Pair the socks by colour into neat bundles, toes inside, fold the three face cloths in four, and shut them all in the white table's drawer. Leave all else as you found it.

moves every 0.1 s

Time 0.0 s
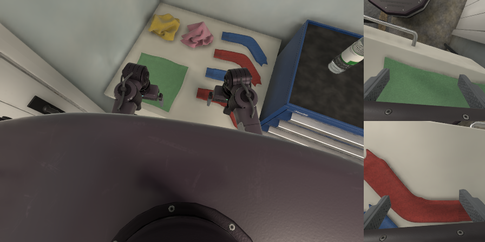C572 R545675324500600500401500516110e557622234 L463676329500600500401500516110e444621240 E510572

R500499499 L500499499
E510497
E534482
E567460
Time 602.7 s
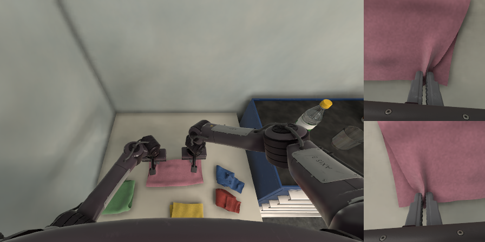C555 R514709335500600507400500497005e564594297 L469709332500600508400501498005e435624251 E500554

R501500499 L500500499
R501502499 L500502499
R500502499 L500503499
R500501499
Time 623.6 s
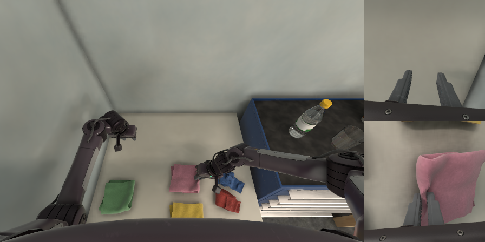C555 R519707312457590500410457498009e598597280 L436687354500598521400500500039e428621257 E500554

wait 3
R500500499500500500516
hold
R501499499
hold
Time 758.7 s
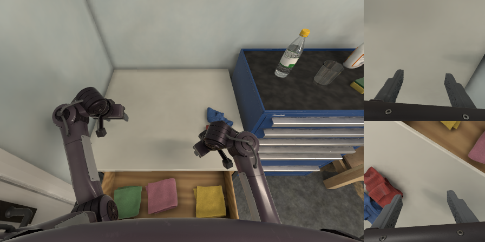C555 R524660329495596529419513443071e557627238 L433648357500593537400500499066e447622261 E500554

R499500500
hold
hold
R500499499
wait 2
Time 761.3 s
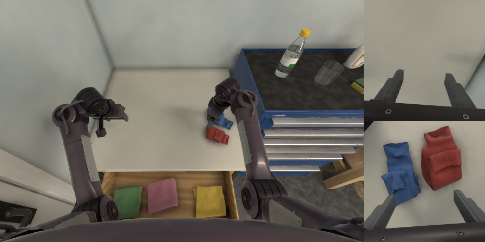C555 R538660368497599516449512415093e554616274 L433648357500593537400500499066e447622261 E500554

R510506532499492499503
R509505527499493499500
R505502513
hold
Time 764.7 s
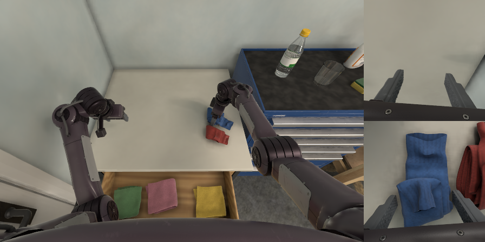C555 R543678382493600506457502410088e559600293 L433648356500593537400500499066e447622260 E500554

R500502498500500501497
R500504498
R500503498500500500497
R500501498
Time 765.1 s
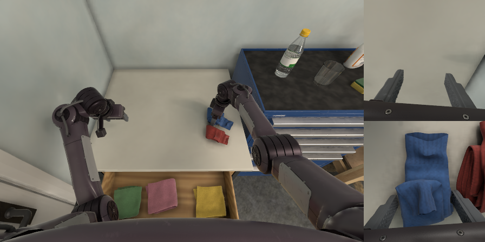C555 R543680382493600505457502410085e559599294 L433648356500593537400500499066e447622260 E500554

R500500498500500500497
hold
R500500498501500500497
hold
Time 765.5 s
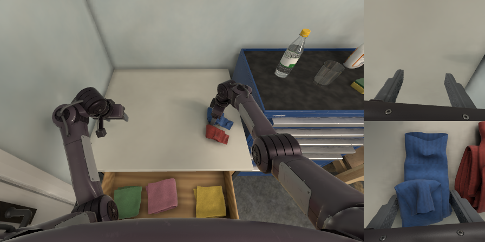C555 R543680382493600506457502410080e559599294 L433648356500593537400500499066e447622260 E500554

R500500498501500500497
hold
R501500498500500500497
hold
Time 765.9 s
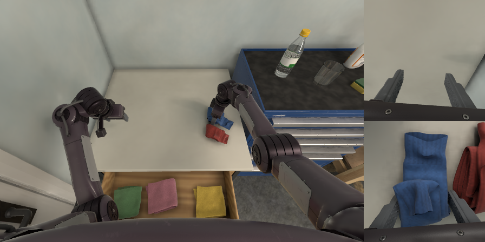C555 R543680382493600505457502410074e559599294 L433648356500593537400500499066e447622260 E500554

R500500498501500500497
hold
R500500498500500499497
hold
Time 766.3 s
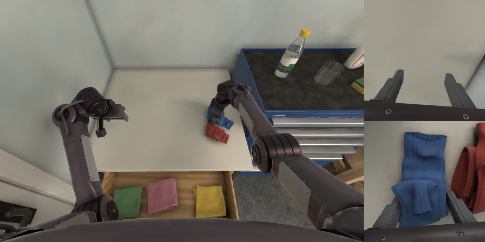C555 R543680382493600505457502410068e559598295 L433648357500593537400500499066e447622260 E500554

R500500498501500500497
hold
R501500498500500500497
hold
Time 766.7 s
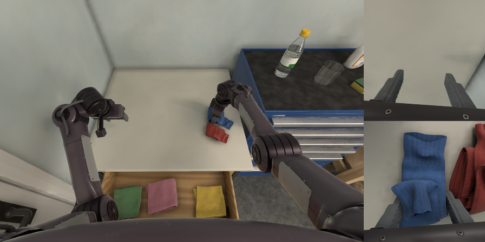C555 R543680382493600505457502410063e559598295 L433648357500593537400500499066e447622260 E500554

hold
R500500498501500500500
R500500498501500500497
R501500498501500500497
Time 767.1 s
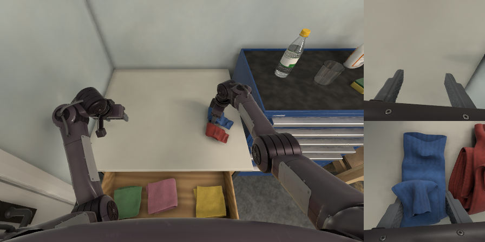C555 R543680382493600505457502410060e559598295 L433648357500593537400500499066e447622260 E500554

R501500498501500500497
hold
R500500498500500500497
hold
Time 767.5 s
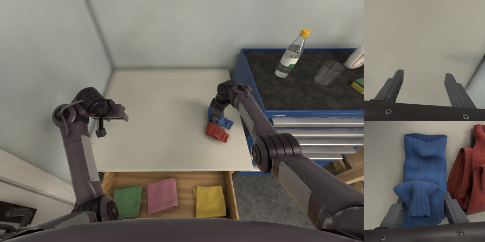C555 R543680382493600505457502410054e559598295 L433648357500593537400500499066e447622260 E500554

R500500498501500500497
hold
R501500498501500500497
hold
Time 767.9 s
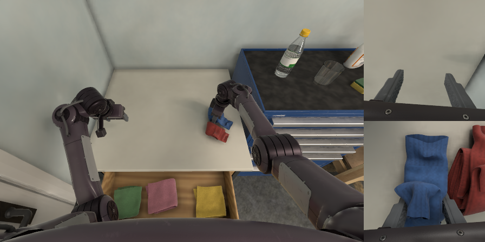C555 R543680382493600506457502410049e559599294 L433648356500593537400500499066e447622260 E500554

R500500498500500500497
hold
R500500498500500500497
hold
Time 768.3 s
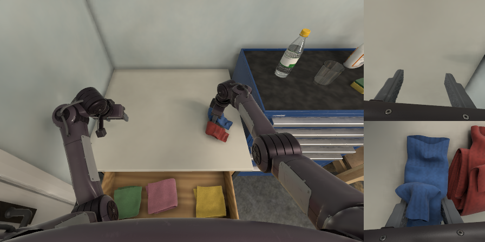C555 R543680382493600505457501410043e559598295 L433648357500593537400500499066e447622260 E500554

hold
hold
R501500498501500500497
hold
R500500498501500500497
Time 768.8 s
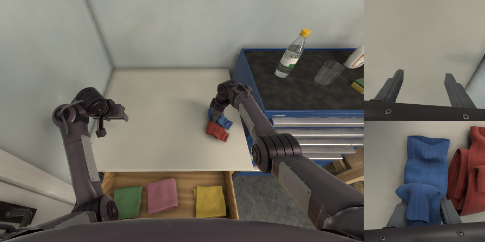C555 R543680382493600505457502410041e559599294 L433648357500593537400500499066e447622260 E500554

hold
R501500498500500500497
hold
R500500498
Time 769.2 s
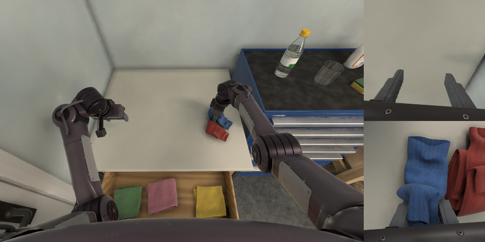C555 R543680382493600505457502410035e559598295 L433648357500593537400500499066e447622260 E500554

hold
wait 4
R500499496501500500496
R499499495
R499499495
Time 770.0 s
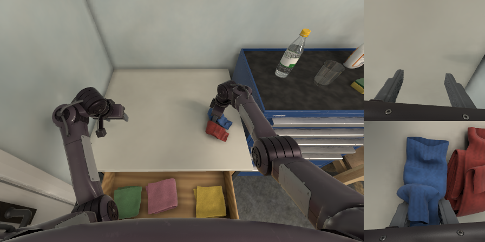C555 R543680381493600506458502410035e559600293 L433648356500593537400500499066e447622260 E500554

R499499495
R499499495500500500496
hold
R499499498500500500496
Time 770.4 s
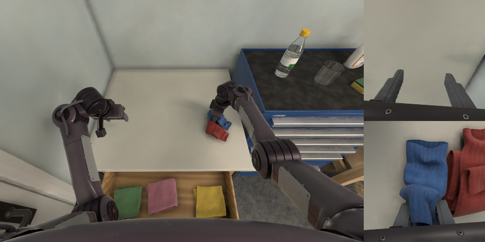C555 R543680380493600506457502410028e559601292 L433648356500593537400500499066e447622260 E500554

hold
R500499498500500500496
hold
R500499498500500500496
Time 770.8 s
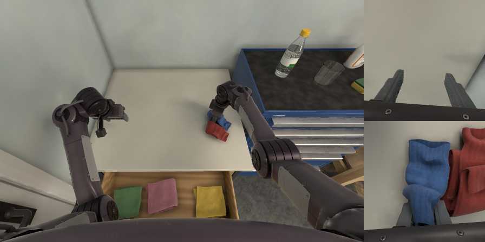C555 R543680380493600505457502410023e559601292 L433648356500593537400500499066e447622260 E500554

hold
R500499498501500500496
hold
R501499499500500500500
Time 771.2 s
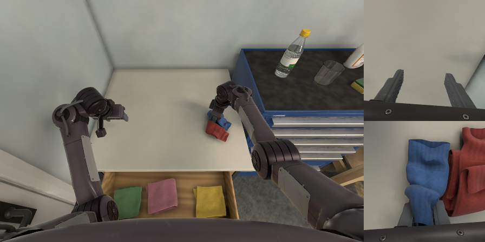C555 R542680380493600506457503410020e559602292 L433648356500593537400500499066e447622260 E500554

hold
R500499498500500500496
hold
R500499498500500500506
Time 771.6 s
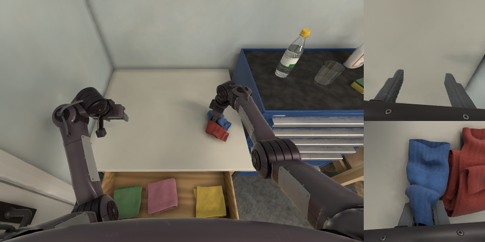C555 R543680380493600506457502410019e559601292 L433648356500593537400500499066e447622260 E500554

hold
hold
R501496499
R501492499
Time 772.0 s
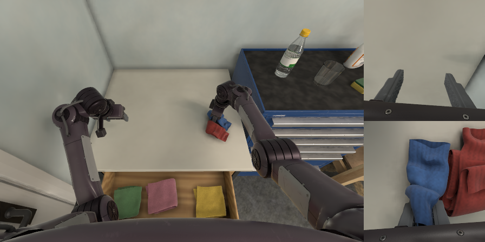C555 R543680380493600505457502410019e559601292 L433648356500593537400500499066e447622260 E500554

R501490499
R501489499
R500488499
R500486498
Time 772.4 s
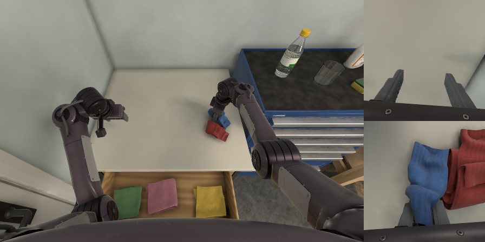C555 R543675380493600506457502410019e559602292 L433648356500593537400500499066e447622260 E500554

R499486497
R498485497
R497483497
R496482497
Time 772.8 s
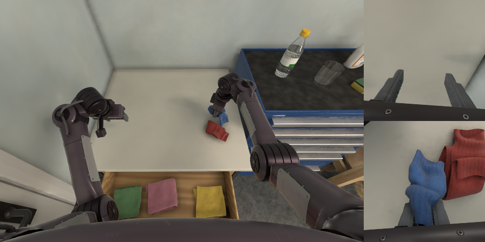C555 R542669380493600506457502410019e558603290 L433648356500593537400500499066e447622260 E500554

R496481496
R495481495
R496488496
hold
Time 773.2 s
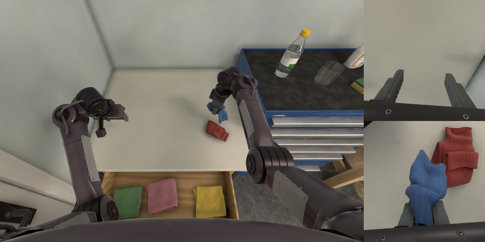C555 R540662379493600506457502410019e556605289 L433648356500593537400500499066e447622260 E500554

hold
R501499499
hold
hold
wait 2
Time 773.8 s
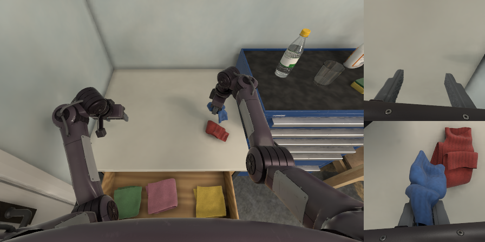C555 R540662379493600505457502410019e556604289 L433648356500593537400500499066e447622260 E500554

hold
Re498500500
hold
Re496503497
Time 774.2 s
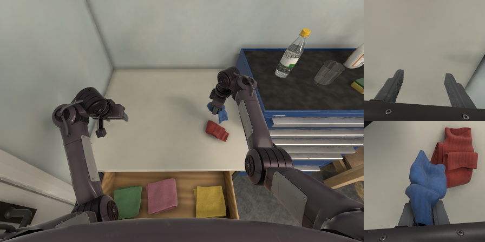C555 R540662379493600505457502410019e555605288 L433648356500593537400500499066e447622260 E500554

hold
R496498492501502500500e494508490
R491495480503507500500
R485493470504510500500
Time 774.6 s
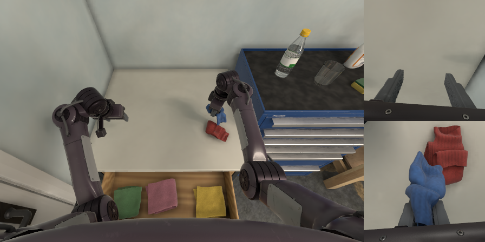C555 R537661373493599509451504413019e552611281 L433649356500593537400500499066e447622260 E500554

R484491467504511500500
R484492467504512501506
R484493468504512501500
R484493468504511500500
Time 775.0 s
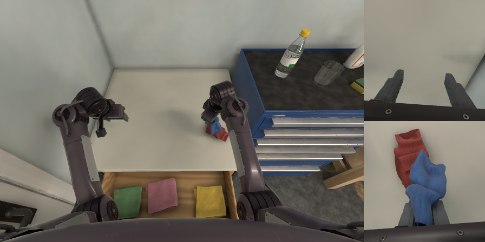C555 R530658359495598517437510423019e549620265 L433648357500593537400500499066e447622260 E500554

R485493468504511500500
R488495474503509501506
R494497487
R499499497500501500500
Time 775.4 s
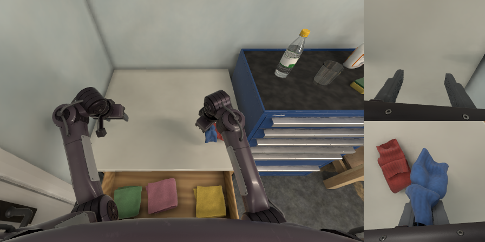C555 R526656351496598521429512430018e552624256 L433648357500593537400500499066e447622261 E500554

hold
hold
hold
hold
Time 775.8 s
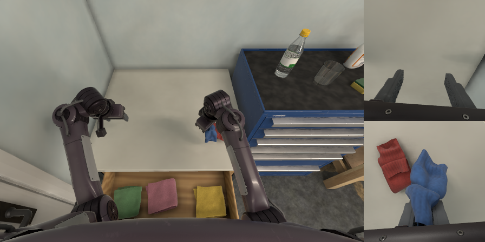C555 R526656351496598521429512430018e552624255 L433648357500593537400500499066e447622261 E500554

R493499482502507502500
R485500466503513503500e518507472
R483501460504515503500
R484502461504515503506
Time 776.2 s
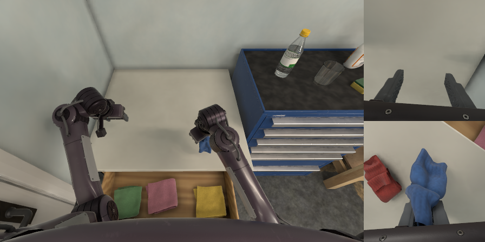C555 R520656338497596526417512445018e559626246 L433648357500593537400500499066e447622261 E500554

R486503464503514503500
R487504466503514503500
R488504468504515504500
R489505468504514504506
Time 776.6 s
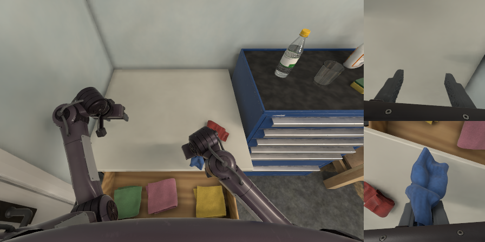C555 R514658323498595532407510465017e574625240 L433649357500593537400500499066e447622261 E500554

R490507468503513504500
R491509470503513504500
R492514469503512504500
R493521468502511504500
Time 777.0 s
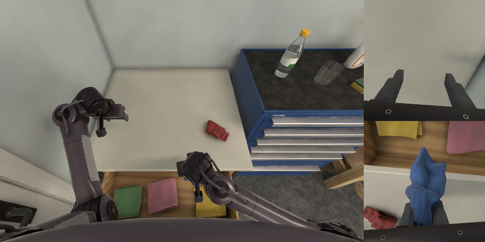C555 R510664309500593537402506484017e588619246 L433648357500593537400500499066e447622261 E500554

R493527470502510504506
R494531474503510504500
R496532482503509504500
R497531489502507504500
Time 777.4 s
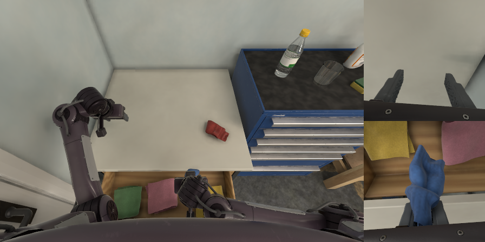C555 R508678300500591541400501498017e593615255 L433648357500593537400500499066e447622261 E500554

R497531494502504502500
R498531498502501501500
R499531501502500500500
R500531501502500500500
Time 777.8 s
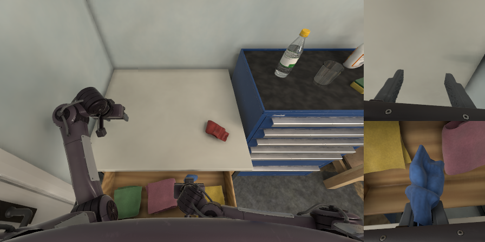C555 R508692300500590544400500501017e590617254 L433648357500593537400500499066e447622261 E500554

R500528501502500500500
R500526501502500501500
R500523502502500501500
R500521503502500500500
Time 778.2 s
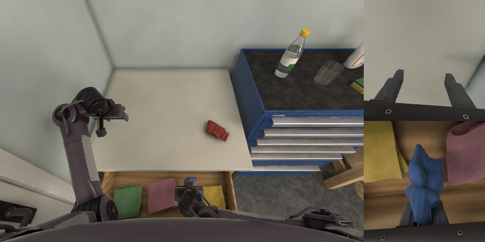C555 R508703302500589546400500500017e586619253 L433648357500593537400500499066e447622261 E500554

R500520504503500500500
R500518505
R500516505502500500500
R500514505502500500500
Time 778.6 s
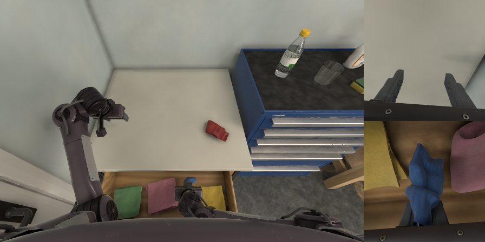C555 R507712304500587549400500500017e581621252 L433648357500593537400500499066e447622261 E500554

R501508503
hold
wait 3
R500499500
R500501498
